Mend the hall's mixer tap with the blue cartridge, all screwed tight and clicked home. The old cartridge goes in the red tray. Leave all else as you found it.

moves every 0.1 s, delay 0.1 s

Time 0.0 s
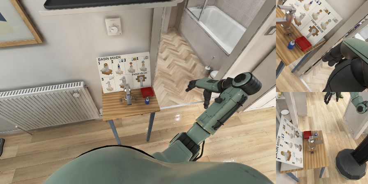C553 R584653353500600500450500587115t519487648i527625649m505626650r484626645e548642283

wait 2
Ri501500500m501500500r500488501
Ri502500500m502500500r500451492
Ri503500500m502500500r502430465
Rm502500500r503442438
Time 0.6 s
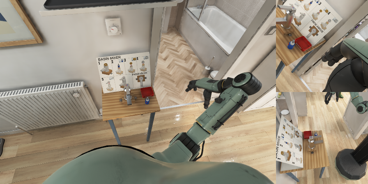C553 R584653353500600500450500587115t519487648i529625649m507626650r483574634e548642283

Rr503475446
Rr501496472
Rr500500492
Ri500499500
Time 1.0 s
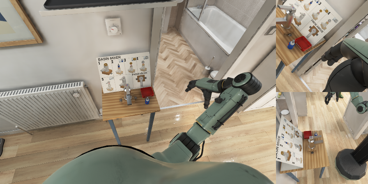C553 R584653353500600500450500587115t519487647i530625649m508626650r487548581e548642283

R491500504500504500500t500504501i500494501m500496500
R479500511500510500500t500507501i500491501m500493500
R463501518500506500500t500509501i500489500m500490500
R450501525500496500500t500510500i500490500m500490500
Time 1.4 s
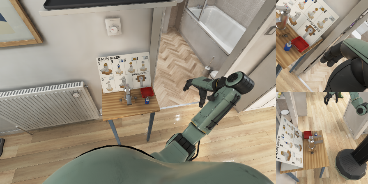C553 R577653357500600500458500591107t520493649i530617650m508620650r487548580e544644283

R444503528500490500500t500510500i500490500m500489500
R443504529500489500500t500511500i500490500m500489500
R444505528500491500500t500510500i500490500m500489500
R444505528501493501500t500511500i500490500m500490500
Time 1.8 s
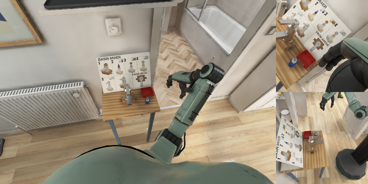C554 R550655370501600499445501584076t520507649i530601650m508604650r487548580e531647290

R443505528501495501500t500511500i500489500m500490500
R442505528500496501500t500510500i500495500m500490500
R443506529501496500500t500509500i500495500m500495500
R444506529501496500500t500502500i500496500m500495500
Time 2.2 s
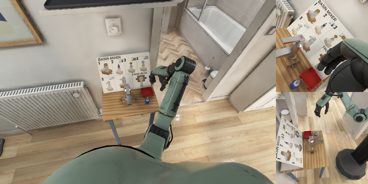C553 R524658383500600499439501579053t520520649i530592650m508592650r487548580e520648296

R445506528501496501500t500503500m500496500
R445506528501497501500t500503500m500498500
R453505524501498500500t501515497i500493498m500493498r500501497
R466503518t500501500i501500500m500499500r500501500
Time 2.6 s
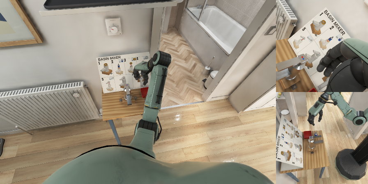C554 R501661394501600499435501576042t520526648i530587650m508588649r487548579e509646302

R481501510501499501500r500500501
R494500503i500504501m500503501
hold
hold
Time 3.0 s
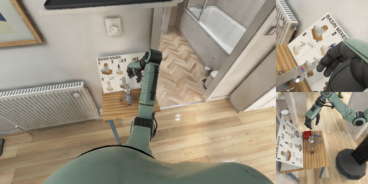C553 R496661397500600500434500576046t520524649i531589650m508588650r487548580e507645304

R499501500500499500500
R491503502500490500500
R484505504500480500500
R484507504500474500500
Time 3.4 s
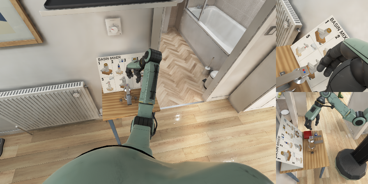C553 R492662398500600500424500564046t520524649i530589650m508589650r487548580e507643306

R486508504500471500500
R487509504500470501500
R487510503500470501500
R488511502500470500500
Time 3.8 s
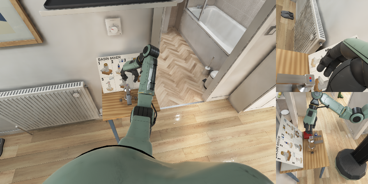C553 R486667399500600499403500524046t520524649i530589650m508589650r487548580e506633316

R488511502501471500500
R488512502501475500500
R489513502500479500500
R493508501500487500500
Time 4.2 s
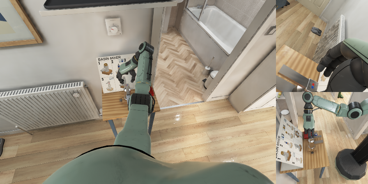C553 R481672400500600500401500484046t520524649i530589650m508589650r487548580e503622325

hold
hold
hold
R500505500
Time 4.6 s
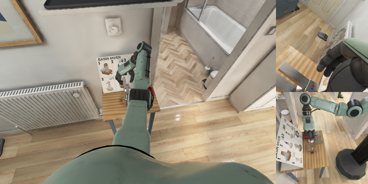C553 R480673400500600500402500480046t520524649i530589650m508589650r487548580e503620326

R501511501
R501515501
R501516501
R500515500
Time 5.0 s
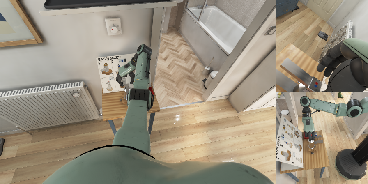C554 R481678400500600500402500481046t520524649i530589650m508589650r487548580e503620326

R500513500t500503500i500498500m500498500
R500510500t500507500i500494500m500495500
R500506500t500510500i500491500m500492500
Rt500507500i500490500m500490500
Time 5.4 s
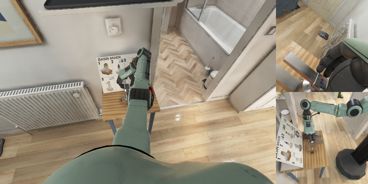C553 R481683400500600500402500481034t520530649i530583650m508584650r487548580e503620326

Rt500504500i500494500m500495500
R500500500t500500499i500498499m500499499
Rt501514496i499493497m500495497r500500498
Rt502527491i498487496m500488495r500500496
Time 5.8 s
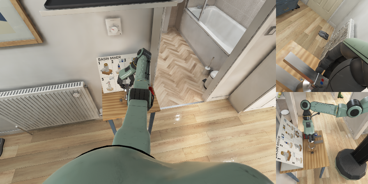C553 R481684400500600500402500481030t520532649i531580650m508580650r487548580e503620326

Rt504536487i498482495m499484494
Rt504534488m499484494r500500496
Ri498481494r500500497
Rr500500497
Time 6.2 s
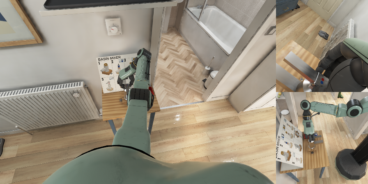C553 R481684400500600500402500481026t520535648i531579650m508580649r487549574e503620326

R500499500t504533487r500501497
hold
Rm499484493r500501497
hold
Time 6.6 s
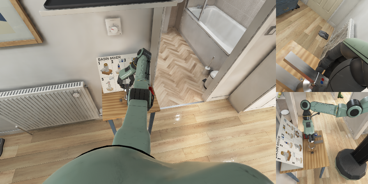C554 R481684400500600500402500481026t520535648i531580650m508580649r487550571e503620326

Rr500501497
R500491499
R500476499
R496470497500501500500r500501499
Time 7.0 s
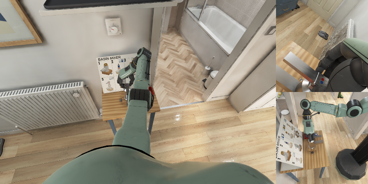C554 R481679400500600500402500481026t520535648i531579650m508580649r486551568e503621325

R489476492501503500500
R482486487502505500500
R478501484504508500500
R476513482505510500500
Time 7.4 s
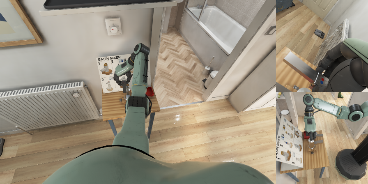C554 R474672396500600505401501489026t520535648i531579650m508580649r486551567e500632317

R475520481505511501500
R477529483507514501500
R479539484508515500500
R481546485509517499500
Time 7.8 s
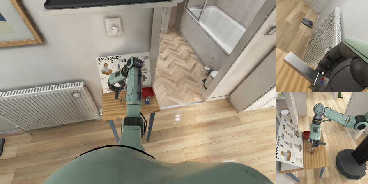C553 R464685389502599515400501509026t520535648i531579650m508580649r486551567e495649299

R483554487510519498500
R487559490510519498500
R492560493510516498500
R496552496507512498500
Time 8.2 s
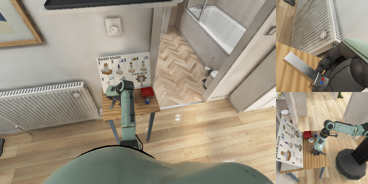C553 R458710385511596527407500536026t520535648i531579650m508580649r486551567e492661278

R498537498504506499500
R500522500502502499500t502519494i498490497m500491497
R501511500t500502500i500499500m500499500
R500504499t500499500i500501500m500501500
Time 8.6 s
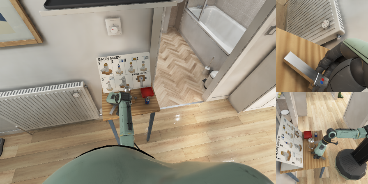C554 R458721384514595529409501542027t520534648i531580650m508580649r486551567e491662274

R500501500
Ri500501500m500501500
R500500500t500500499i500501500m500501500
Rt500497500i500505500m500504500
Rt500491500i500508500m500508500r500498505
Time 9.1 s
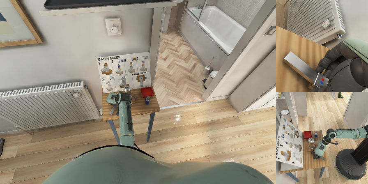C553 R458721384514595529409501542032t520532648i531582650m508582650r486551567e491662274

R500499500t500496500i500501500m500502500r500497507
R500487500t500496500i500501500m500503500r500497508
R500470500500501501500t500496500i500503500m500505500r500499506
R503453503497507502500t500492500i500508499m500509500r500500505
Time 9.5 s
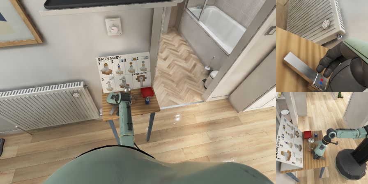C553 R458719384514595529409500542041t520526648i531586650m508587650r487548574e491662274

R507441506493515504500t500490500i500510499m500510500
R514436513490521506500t500491500i500508500m500508500
R522439519488524508500m500503500
R532449525489525509500
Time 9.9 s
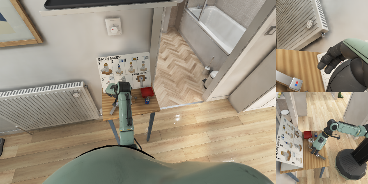C553 R461695387513597519419499559063t520516648i531597650m508598650r487548579e491660280

R540461529491524509500
R538481527493519508500
R530501521496513505500
R517523512498507502500
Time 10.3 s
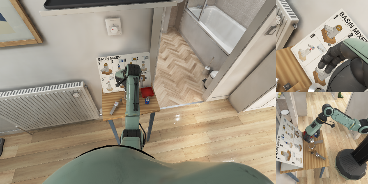C554 R477679399501600501446500584066t520513648i531598650m508599650r487548579e497651295

R506536504t500503500i500499500m500499500
R500533500501501500500t500506500i500495500m500496500
R500521499501500500500t500509500i500492500m500492500
R500511499t500511500i500490500m500490500
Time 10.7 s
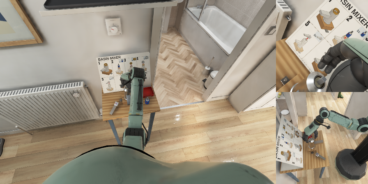C553 R481692401500600499450501586059t520517648i531595650m508596650r487548579e498653293

Rt500510500i500495500m500489500
Rt500497500i499500500m500499500
Rt500509499i499494499m500496499r500500499
Rt502523495i499487497m500490496r500500497
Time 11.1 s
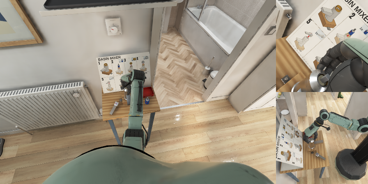C553 R480693401500600500449500586049t520522649i531590650m508590650r487548579e498653293

Rt503536490i498481496m499484494r500500496
R500499500m499484495
R500488500t503536490i498481496m500482495r500500497
R500473500i498480496r500500497
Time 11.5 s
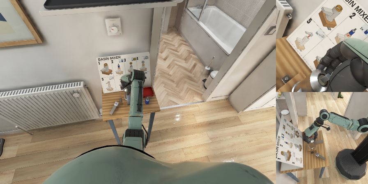C554 R480692400500600500449500586046t519524648i531589650m507589649r487548575e498653293

R498460500500501500500r500500497
R496456500500502500500i498481496r500501497
R485466500500506500500
R471483499499510500500t504536489r500501497
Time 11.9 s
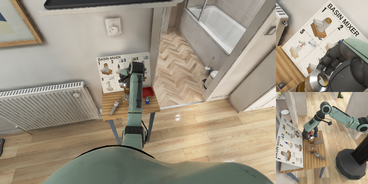C553 R477675401500600501454499589046t519524648i532588650m508588650r487549571e496651297

R461506498499517500500
R456524498500524500500
R460535498501527499500r500501498
R468542498501527499500
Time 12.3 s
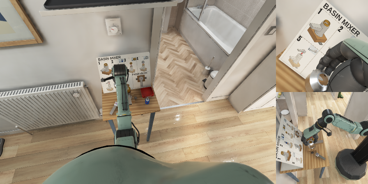C553 R461683400500600499485501599046t519524648i532588650m508588650r487550568e486653291

R475547498501526500500
R482549499500526500500
R487550499500525500500
R491551499501522500500
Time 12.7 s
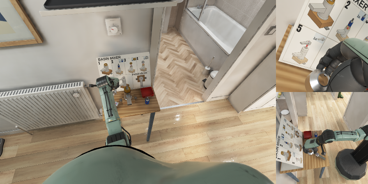C553 R452704399500600499525501597046t519524648i532588650m508589650r486551567e478654289

R494552499501518499500
R497541500501511499500
R500526500501504500500t504531492i497484496m499485495r500501500
R500513499t501513498i499493499m500493498
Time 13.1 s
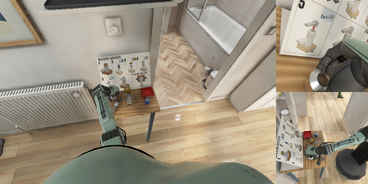C554 R450721399500600499542500591046t520524648i532589650m508588650r486551567e474651291

R500505499t499500500i501500500m501500500r500499500
R500503499t499500500i501500500m500501500r500499500
Rt499500500i500501500m500501500
Rt500500499m500501500
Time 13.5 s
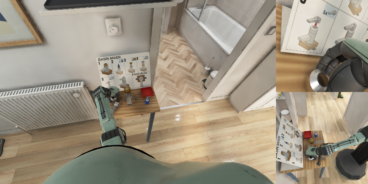C553 R450723399500600500542500591050t519521649i532590650m508590650r486550567e474651292

Rt500499500i499502500m500502500
Rt500494500i499506500m500506500r500499502
Rt500491500i499510500m500508500r500499506
R500494500t500498500i499503500m500502500r500500508
